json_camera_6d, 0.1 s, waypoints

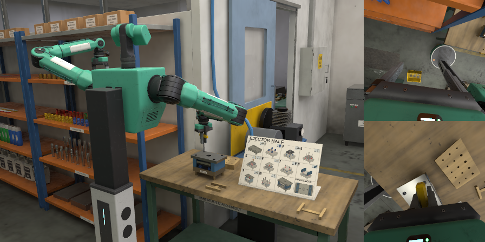R 141 133 2024, 2 97 25, 86 -15 49, 15. L -531 -296 2042, 4 98 21, 82 9 -57, 110. Base. Camera 773, -4 -98 -22
{"right": {"position": [0.141, 0.133, 2.024], "rotation": [-0.515, -0.202, 0.833, 0.857, -0.148, 0.494], "gripper": 0.015}, "left": {"position": [-0.531, -0.296, 2.042], "rotation": [0.577, -0.195, 0.793, 0.816, 0.093, -0.571], "gripper": 0.110}, "base": [0.000, 0.000, 0.000]}

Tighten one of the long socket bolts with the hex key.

{"right": {"position": [0.141, 0.133, 2.023], "rotation": [-0.952, -0.065, 0.298, 0.305, -0.221, 0.926], "gripper": 0.000}, "left": {"position": [-0.531, -0.296, 2.043], "rotation": [0.577, -0.196, 0.793, 0.816, 0.093, -0.571], "gripper": 0.110}, "base": [0.000, 0.000, 0.000]}
